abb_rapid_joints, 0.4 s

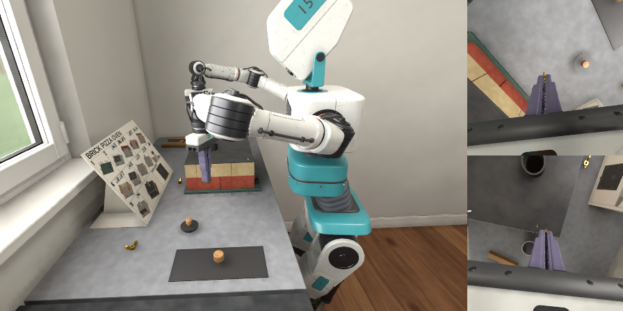R joints 112 38 -97 74 -75 101 -67, 537 -258 211, 0 0 -100, 97 23 0, 3. L joints 113 37 -103 107 107 -86 50, 423 146 129, 0 1 -100, 30 95 1, 3. Torso joints 355. Base. Camera 211 901 521, 14 -92 -37, -99 -14 -3
T_ROB_R: MoveAbsJ [112.4,37.8,-97.1,73.5,-74.9,101.3,-67.0], vmax, fine, tool0;
T_ROB_R: g_MoveTo 3.0;
T_ROB_L: MoveAbsJ [112.8,37.4,-103.4,107.5,107.3,-85.9,49.6], vmax, fine, tool0;
T_ROB_L: g_MoveTo 3.0;
Set_torso [355.2];
Set_base [0.0,0.0,0.0];

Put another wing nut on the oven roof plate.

T_ROB_R: MoveAbsJ [111.5,40.4,-94.1,77.5,-75.7,103.5,-96.9], vmax, fine, tool0;
T_ROB_R: g_MoveTo 0.2;
T_ROB_L: MoveAbsJ [117.3,21.2,-102.4,91.0,115.2,-87.9,85.1], vmax, fine, tool0;
T_ROB_L: g_MoveTo 0.0;
